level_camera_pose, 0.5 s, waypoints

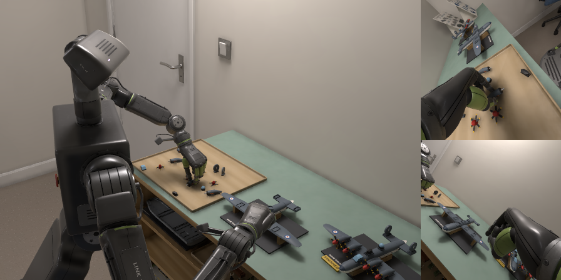R 142 810 1085, 29 76 58, 36 -65 67, 0, tips 21 44 80, 18 48 124, 6 44 74, -10 40 66, -22 38 59. L -56 946 1539, 2 100 -3, -71 3 70, 4, tips 15 -32 125, 16 -58 126, 6 -44 69, -10 -40 61, -21 -39 55. Base. Camera 969, 0 45 89, 100 -1 0
R536702521529576558536435567000t500500500i500500500m500500500r500500500l500500500 L486737635502600497429503570004t500500500i500500500m500500500r500500500l500500500 B500500500

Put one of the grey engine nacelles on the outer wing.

Ri499500500m500500501 L486730634502600497429503570000t501489497i501510497m500499496r500499498l500499498
